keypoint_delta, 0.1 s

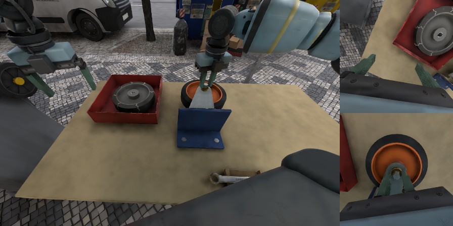R 151 295 416, -1 100 0, 97 1 25, 29. L -303 229 296, -1 100 0, 96 1 28, 110. Base. Camera 426, 0 76 65, 100 0 0

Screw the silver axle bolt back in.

R500499500528500507472500493 L500500500 B500500500
